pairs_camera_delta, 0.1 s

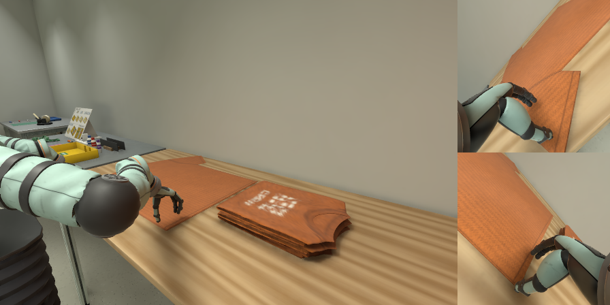R -194 196 779, 4 96 27, 66 -23 72, 55, tips 13 6 105, 18 73 106, 4 74 105. L -634 141 1033, 4 96 27, -66 23 -72, 55, tips 13 -6 105, 18 -73 106, 4 -74 105. Base. Camera 437, -4 -96 -27

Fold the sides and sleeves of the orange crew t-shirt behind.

R: position x=+0 y=+13 z=+3 rotation rx=+0.0 ry=+0.0 rz=-0.1 grip=-1 thumb thumb_x=+0 thumb_y=+1 thumb_z=+0 index index_x=+0 index_y=-1 index_z=-1 middle middle_x=+0 middle_y=-2 middle_z=+0 | L: position x=-5 y=+15 z=-2 rotation rx=+0.0 ry=+0.0 rz=+0.1 grip=-2 thumb thumb_x=+0 thumb_y=-1 thumb_z=+0 index index_x=+0 index_y=+1 index_z=+0 middle middle_x=+0 middle_y=+2 middle_z=+0 | base forward=+0 left=+0 turn_left=+0.0
